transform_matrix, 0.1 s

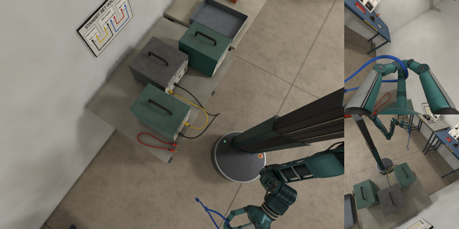R 484 -305 1360, 67 -74 -10, -61 -62 50, 0, tips 0 -6 153, 6 3 152, -5 3 151. Base. Camera 351 -566 2102, -25 -14 -96, -39 92 -3
matrix: 0.432 -0.606 0.668 0.484 0.270 -0.620 -0.737 -0.305 0.861 0.498 -0.104 1.360; gripper: 0.000; thumb: 0.000 -0.006 0.153; index: 0.006 0.003 0.152; middle: -0.005 0.003 0.151
base: 0.000 0.000 0.000

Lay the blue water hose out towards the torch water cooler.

matrix: 0.432 -0.606 0.668 0.485 0.270 -0.620 -0.736 -0.306 0.861 0.498 -0.104 1.360; gripper: 0.042; thumb: 0.000 0.025 0.131; index: -0.030 -0.016 0.119; middle: 0.026 -0.015 0.121
base: -0.047 -0.001 0.063
